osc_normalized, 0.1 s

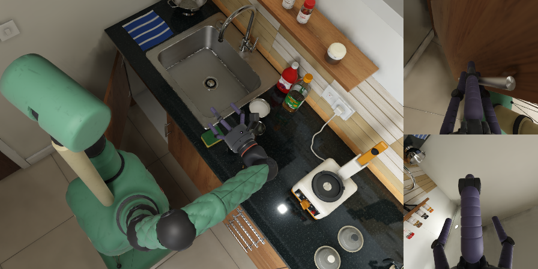R 414 -66 1448, 2 100 -7, -100 3 4, 102. L 139 536 614, 73 0 -68, 59 -50 63, 19. Camera -5 -418 2508, 28 27 -92, 80 -60 7

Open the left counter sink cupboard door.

[0.000, 0.000, 0.000, 0.000, 0.000, 0.000, -1.00, -0.081, 0.121, 0.000, 0.000, 0.003, -0.016, 1.00]
